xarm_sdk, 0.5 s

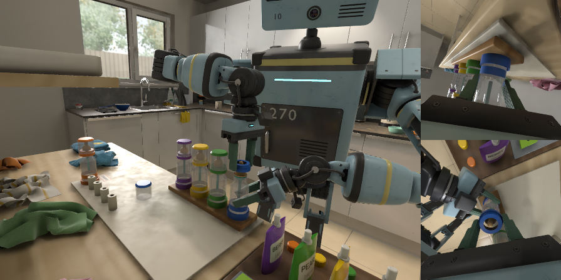R 388 -80 176, 0 0 -100, 93 -37 0, 49. L 388 -80 75, 29 -81 -51, 95 33 1, 50. Base. Camera 907 128 380, -83 -49 -25, -51 86 3
right.set_servo_cartesian([387.8, -79.9, 175.9, 179.9, -0.2, 68.1])
right.set_gripper_position(378)
left.set_servo_cartesian([387.6, -79.8, 75.1, 178.9, 59.6, 108.1])
left.set_gripper_position(388)
base.move(0.0, 0.0, 0.0)

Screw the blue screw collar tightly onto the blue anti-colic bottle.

right.set_servo_cartesian([387.7, -79.8, 147.8, 180.0, -0.3, 57.7])
right.set_gripper_position(340)
left.set_servo_cartesian([387.8, -79.7, 75.2, 178.9, 59.6, 108.1])
left.set_gripper_position(309)
base.move(0.1, 0.0, 0.0)
